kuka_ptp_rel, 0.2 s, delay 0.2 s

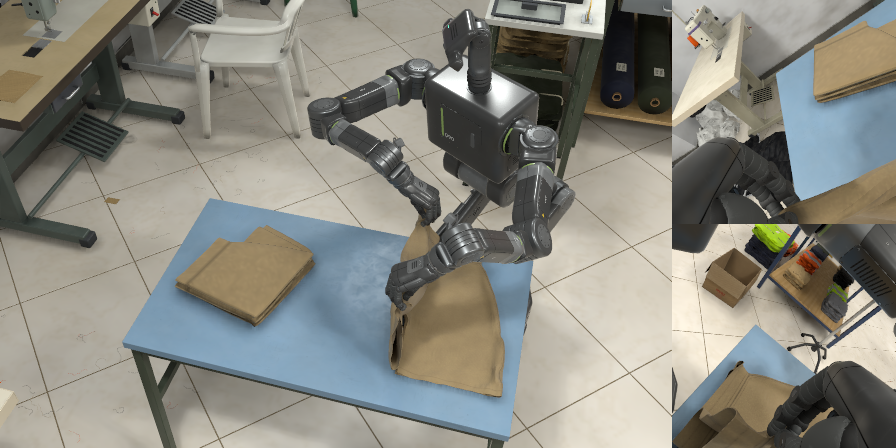R joints 98 11 -78 95 114 -73 -43, 367 108 182, -1 2 -100, -58 81 2, 0, tips 14 52 119, 22 57 125, 5 59 126, -13 51 122, -28 53 109. L joints 91 36 -33 57 74 -95 -33, 655 321 264, 1 -2 -100, -70 71 -2, 0, tips 15 -45 122, 23 -58 126, 4 -58 126, -13 -50 122, -28 -52 110. Torso joints 172. Base. Camera 1492 1056 1565, -47 -54 -70, -75 66 -1

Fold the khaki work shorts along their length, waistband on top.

R: PTP_REL {A1 -0.01, A2 1.30, A3 0.38, A4 0.05, A5 0.06, A6 -0.83, A7 -0.70}
L: PTP_REL {A1 1.97, A2 -2.76, A3 -0.88, A4 -3.91, A5 -0.77, A6 0.21, A7 -1.10}
